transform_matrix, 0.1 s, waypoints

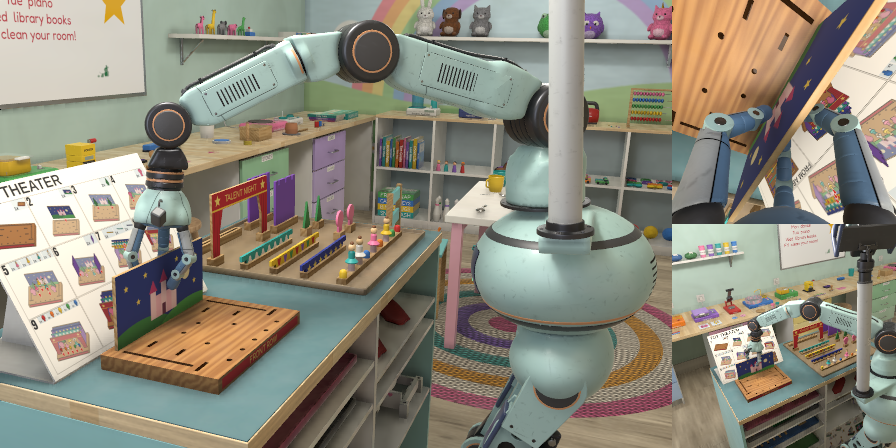R 535 456 99, 2 13 -99, 100 0 2, 31, tips 0 -24 147, 20 12 147, -20 12 147. Base. Camera -120 1361 476, 35 -90 -25, -93 -36 2
matrix: -0.004 1.000 0.018 0.535 0.991 0.002 0.135 0.456 0.135 0.018 -0.991 0.099; gripper: 0.031; thumb: 0.000 -0.024 0.147; index: 0.020 0.012 0.147; middle: -0.020 0.012 0.147
base: 0.000 0.000 0.000

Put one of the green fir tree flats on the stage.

matrix: -0.005 1.000 0.018 0.535 0.991 0.002 0.132 0.453 0.132 0.018 -0.991 0.150; gripper: 0.032
base: 0.000 0.000 -0.001
